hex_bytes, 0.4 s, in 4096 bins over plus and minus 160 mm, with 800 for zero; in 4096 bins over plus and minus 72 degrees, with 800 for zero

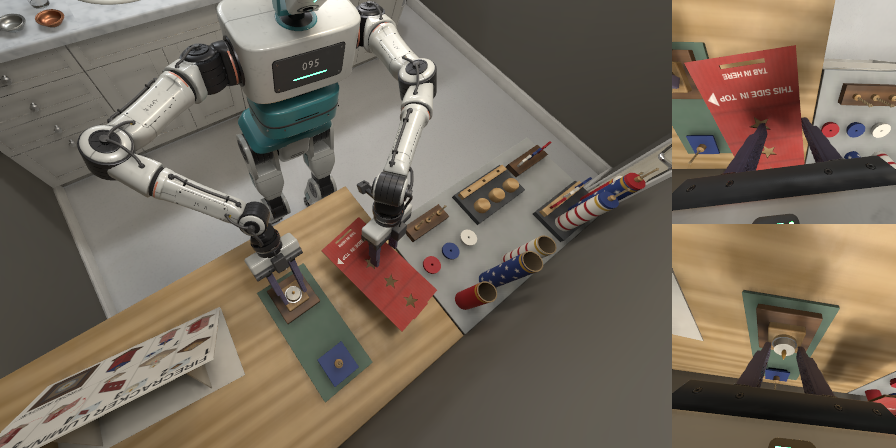R -29 838 169, 34 82 -46, 80 0 60, 48. L 210 762 268, 18 97 -18, 70 0 71, 65. Base. Camera 1762, 9 91 41, 99 -10 0

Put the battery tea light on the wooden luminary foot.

80B803800800800800587800800800800800800861800800800
